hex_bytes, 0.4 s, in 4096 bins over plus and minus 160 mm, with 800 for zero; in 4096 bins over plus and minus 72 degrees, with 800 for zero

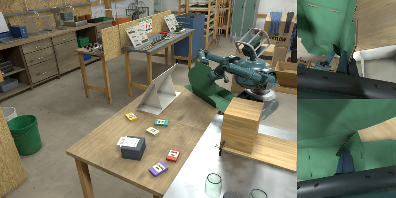R 390 826 1793, -24 88 -42, -50 25 83, 0. L 430 713 1592, -28 84 46, -91 -8 -42, 3. Base. Camera 1696, -2 46 89, 100 4 0

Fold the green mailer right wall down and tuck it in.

77EB404969736D38A2FF7800800800800800800FFF800800800
